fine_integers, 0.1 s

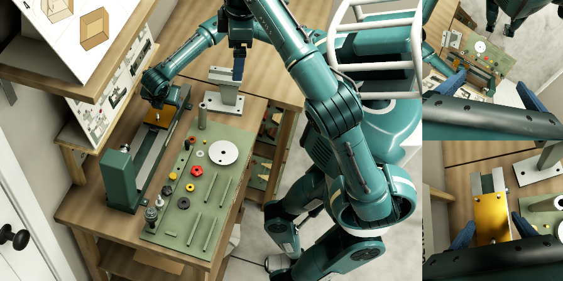R 528 -299 114, -9 -42 -90, -97 26 -2, 80. L 350 -48 563, 0 0 -100, 0 100 0, 110. Base. Camera 456 743 1324, -5 -59 -80, -100 3 4
52760,-29857,11380,16842,-22090,4027,8032,34971,-4813,56285,4,-31412,11,11000,0,0,0

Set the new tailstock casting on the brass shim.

52083,-31396,13247,19900,-20621,4594,4981,34938,-4843,56298,3,-31418,4,11000,4,-3,0
